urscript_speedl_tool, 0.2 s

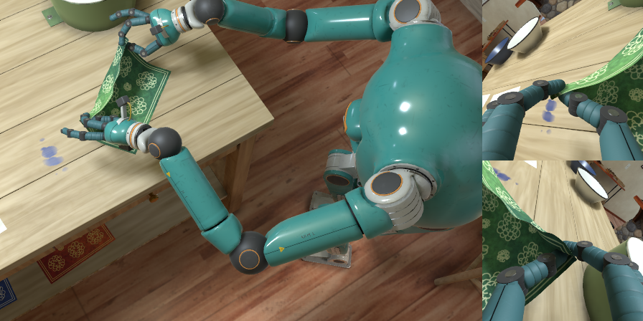R -211 1146 777, -89 43 -15, -41 -59 70, 21, tips 0 -3 142, 12 4 141, -12 66 146. L -275 1151 562, -80 43 42, 60 57 55, 22, tips 0 3 142, 12 -5 144, -12 -66 146. Camera 2124, 6 92 38, 100 -7 0

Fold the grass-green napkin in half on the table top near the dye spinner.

speedl(in_tool([0.003, -0.001, 0.004, -0.48, 0.35, -0.28]), a=5) # right
rq_move(242) # right
set_thumb([0.000, 0.000, 0.000]) # right
set_index([0.000, 0.000, 0.000]) # right
set_middle([0.000, 0.000, 0.000]) # right
speedl(in_tool([-0.001, 0.003, 0.002, 0.47, 0.49, 0.10]), a=5) # left
rq_move(219) # left
set_thumb([0.000, 0.000, 0.000]) # left
set_index([0.000, 0.000, 0.000]) # left
set_middle([0.000, 0.000, 0.000]) # left
